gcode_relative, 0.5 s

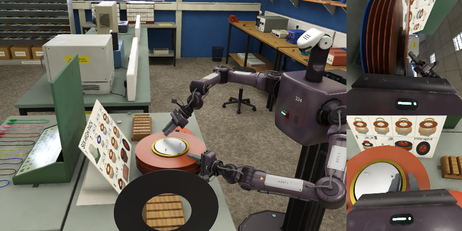R 662 -238 980, 71 -2 -70, -3 -100 0, 24. L 601 -50 943, 53 -85 -4, 2 -3 100, 2. Base. Camera 1022 968 1680, -28 -85 -44, -95 30 2

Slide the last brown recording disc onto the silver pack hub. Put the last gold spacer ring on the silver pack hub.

T1 G91 G1 X-8.9 Y-37.4 Z29.4
T2 G91 G1 X0.0 Y-0.5 Z-3.8 A1.6 B0.9 C0.0 S0.0
